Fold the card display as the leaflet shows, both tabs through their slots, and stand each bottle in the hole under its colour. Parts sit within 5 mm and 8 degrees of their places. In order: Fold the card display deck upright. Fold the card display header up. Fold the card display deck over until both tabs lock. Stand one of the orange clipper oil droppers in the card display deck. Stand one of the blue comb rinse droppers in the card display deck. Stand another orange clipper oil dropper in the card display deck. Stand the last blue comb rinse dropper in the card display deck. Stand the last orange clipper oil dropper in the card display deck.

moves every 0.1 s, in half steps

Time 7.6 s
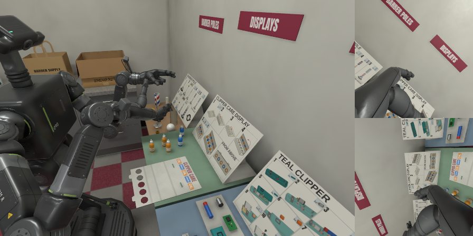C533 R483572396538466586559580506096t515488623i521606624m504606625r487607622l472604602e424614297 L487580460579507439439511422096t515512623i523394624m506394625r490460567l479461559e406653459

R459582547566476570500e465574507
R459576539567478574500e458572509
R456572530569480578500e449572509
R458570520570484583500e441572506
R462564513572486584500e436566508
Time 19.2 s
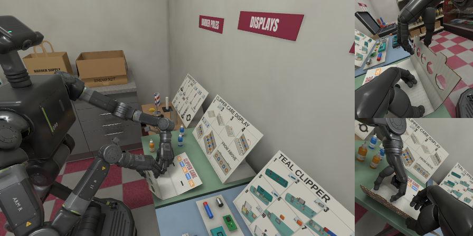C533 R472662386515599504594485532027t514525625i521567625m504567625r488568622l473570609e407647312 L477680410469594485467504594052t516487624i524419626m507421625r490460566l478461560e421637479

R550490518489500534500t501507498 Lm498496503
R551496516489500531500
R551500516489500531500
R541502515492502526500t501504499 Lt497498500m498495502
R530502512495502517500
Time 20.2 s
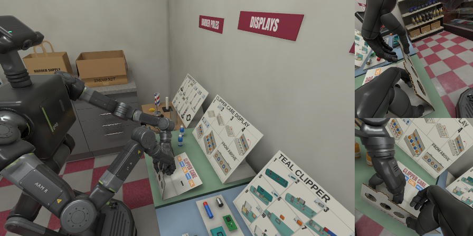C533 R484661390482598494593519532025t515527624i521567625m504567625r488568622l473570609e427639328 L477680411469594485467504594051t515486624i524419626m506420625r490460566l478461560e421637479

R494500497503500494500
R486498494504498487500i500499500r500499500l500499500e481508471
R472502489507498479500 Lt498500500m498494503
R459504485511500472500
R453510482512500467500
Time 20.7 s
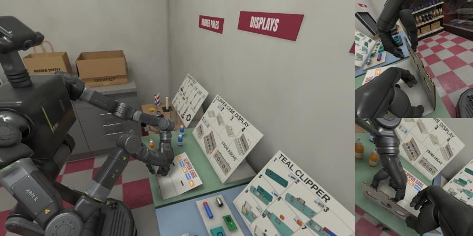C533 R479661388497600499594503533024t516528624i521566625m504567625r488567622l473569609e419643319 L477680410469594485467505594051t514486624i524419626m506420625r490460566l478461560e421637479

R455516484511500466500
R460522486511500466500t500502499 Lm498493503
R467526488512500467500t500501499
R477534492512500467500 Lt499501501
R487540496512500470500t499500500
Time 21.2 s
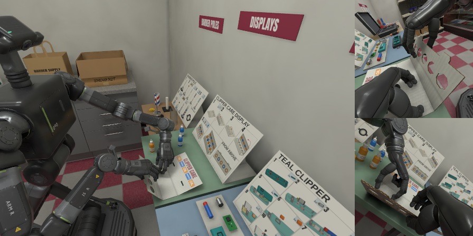C533 R470668385531595511589468531022t516529624i521566625m504567625r488567622l473569609e397649306 L477680411469594485467505594051t514486624i524419626m506420625r490460566l478461560e421637479

R499538501507500479500t499499500
R509530503503500489500t499500501i500498500m500498500r500497500l500498500 Lm498492502
R507518504501500496500t499503501i500495500m500495500r500495500l500495500
R501510501501500499500i500495500m500495500r500495500 Lt500502500
R496506499t500499500i500495500m500495500r500495500l500495500
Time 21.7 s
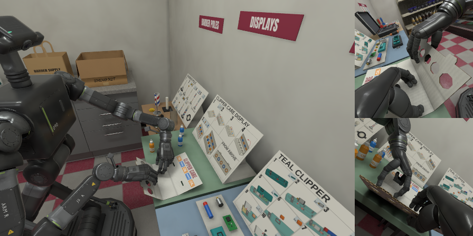C533 R470673385538591513586459530016t515531625i521562625m504562625r488562622l473565609e389652306 L477680411469594485467504594051t514485625i524419626m506420625r490460566l478461560e421637479

R497504497i500495500m500495500r500495500l500495500 Lt500503500
R499502499t501505499i500498500m500499500
Rt502518495i500494497m500498498
R504500501497500506500t500504500i500499500m500498500 Lt500504500
R506500503496500513500t500499500i500499500m500499500r500498500l500498500 Lm498492502
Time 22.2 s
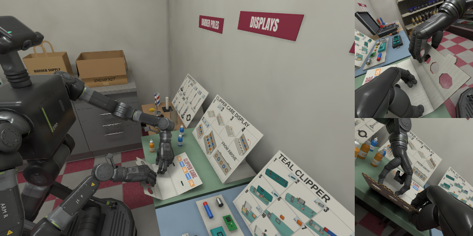C533 R469674385536592512587462531005t516537623i521557625m504558625r488558622l473560609e388652305 L477680411469594485468504594051t514486625i524419626m506420625r490460566l478461560e421637479

R509498503493500521500t501508497i500494498m500497499r500496500l500496500
R509498503490500530500t502522491i499487495m500493497r500501500l500501500 Lt500504499m499491502
R510496504486500534500m500494498r500496500l500496500
R510498504488500535500t501516494r500496498
R509500503488500535500t501513495r500496499e560482525 Lt500502500
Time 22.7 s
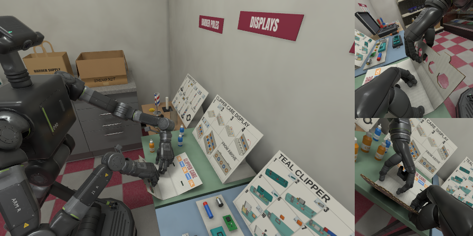C533 R471673385510599504594489533000t515540622i520555624m504556624r487555622l472555609e402649310 L477680411469594485467504594054t515488624i524419626m507420625r490460566l478461560e421637479

R507502501488500535500t501511496i500492497m500496498e558482526
R509504503488500535500t501508497i500493498m500497499r501498499 Lt500501501
R507506501486500537500t501506498i500494498 Lm497492503
R504508501486500537500t501505498i500495498m500498499
R504512501486500537500t500504498r500499499 Lm497492503
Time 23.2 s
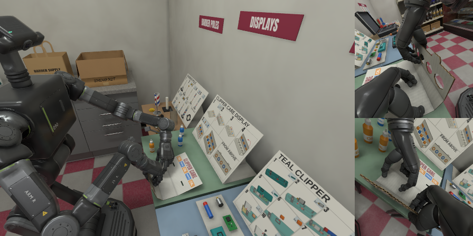C533 R472673385480598493592521533002t516539622i521556625m504557624r488555622l472554609e416645318 L477680411469594485468504595053t515488624i524419626m507419625r490460566l478461560e421637479

R504514501486502537500t500504499 Lt499501500
R504514501486502537500t501508498i499492498
R504516501486500537500t501513496i499490497m501496499
R503518500486500537500 Lt499500500
R503520500486500537500t501512496i500492497m500497499
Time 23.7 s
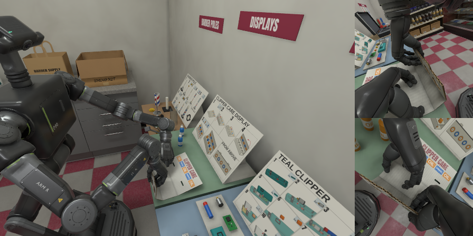C533 R472674386451586483581552529001t515539622i520555625m504556624r488555621l472554609e426641328 L477680411469594485468504595053t515488624i524419626m506419625r490460566l478461560e421637479

R501522501488500535500t501509497i500494498m500498500e532478536
R500524500489500528500t501508498i500495498m500499500e527478524 Lt500499500m497492503
R499522499492500520500t501506498i500496498e517484514
R497516497496502507500t501505498i500497499m500501500e504494501
R499508499501502496500t500504499i500498500
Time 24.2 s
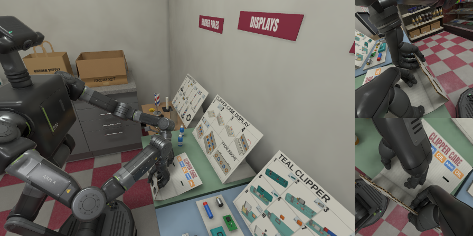C533 R472676385438575478571566525002t515538623i521554624m504556624r488555621l472554609e432636334 L477680411469594485468505595053t515488624i524419626m506419625r490460566l478461560e421637479

R499500499507500484500t500505499
R499494499508500477500t501508498i500498499m500499500
R497492497508500472500t501508498 Lt500498501
R499492499510500470500t500506499i500497499l500499500
R499492499511500472500t500501500i500498500 Lt500498500
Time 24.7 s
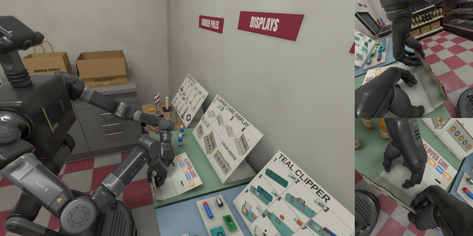C533 R472674386457589484584546530001t515539623i521555625m504556624r488555621l472554609e427638326 L477680411469594485468504595053t515487625i524419626m506419626r490460566l478461560e421637479

R500492500511502472500t500499500i500499500m500501500l500501500
R500492500508502477500t500498500i500501500m500502500r500502500l500502500
R500492500507500484500t500497500i500502500m500503500r500503500l500503500
R501486501503500491500t500497500i500502500m500503500r500504500l500503500
R501478499t500494500i500506500m500505500r500506500l500507500 Lm497492502
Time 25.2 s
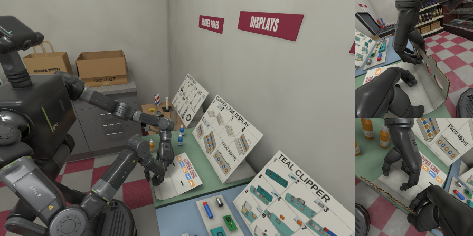C533 R472672386470595489590531531007t515535624i521557625m504559624r488557621l472557609e422640320 L477680411469594485468505594052t515486625i524419626m506420626r490460566l478461560e421637479

R503464500t500492500i500509500m500507500r500509501l500508500
R503450500t500493501m500506501l500507500
R500432500l500507500 L499512501
R500420500t500499500r500502500 L499502501
R500432500i500501500m500501500e530464498 L499494501
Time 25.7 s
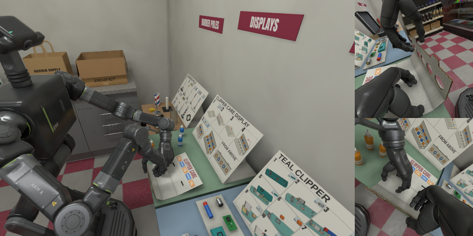C533 R472657386471595489590531531023t515527624i521566625m504566625r488566622l472568609e427636321 L477680411469594486467504594052t515486625i524419626m505418626r490460566l478461560e421637480

R500454500e525460488 L499486501t500501500
R499476499e514474489 Lm499498501
L499490499m501504499
L497496500m503507498
hold
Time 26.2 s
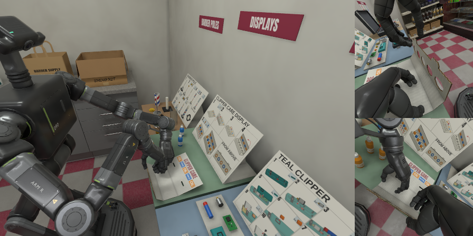C533 R472651385471595489590531531024t515528624i521566625m504566625r488567622l472568609e431630319 L477678411468594487467502594053t515487625i524419626m506417626r490460566l478461560e421636480

hold
R499498501
R496498501 Lm500501500
L496496501
R496498501
hold
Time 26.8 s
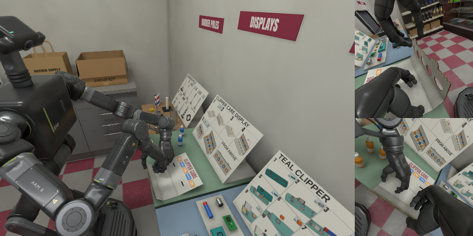C533 R472651386470595489590531531024t515528624i521566625m504566625r488567622l472568609e431630320 L477678411468594487467502594052t515487625i524419626m506420626r490460566l478461560e421637480

hold
hold
Rt500496501i500505501m500497498r500499500
Rt499485503i498517503m501485488r500491495l501496499
Rt500472502i496530501m501477469r502475476l505481490 L499498501
Rt501468499i495531498m502482457r502475459l508470471
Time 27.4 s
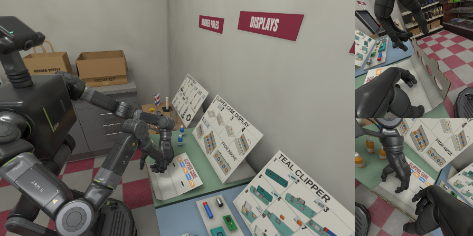C533 R472651386470595489590531531046t515507627i518590628m505546602r488547606l476555603e431630320 L477678411468594487467502594052t515487625i524419626m506420626r490460566l478461560e421637480

Rt501475496i496522496m501493465r502486455l505477456
Rr501497470l501491464
Rm500501493l500501481
Rr500500495l501500496
Rr500500498l501500498
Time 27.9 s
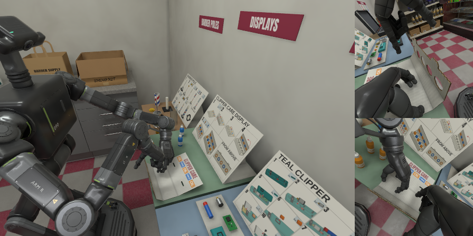C533 R472651386471595489590531531071t515488623i515604624m506544574r490540566l479538561e431630320 L477678411468594487467502594052t515487625i524419626m506420626r490460566l478461560e421636480

hold
hold
Rl500500499
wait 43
R507500504t500504501i500499500 L499498501503500494500
R520504508t500512501i500493501 L500498500506500486500
R534508514501500499500t500515501i500489501 L500498500507500476500
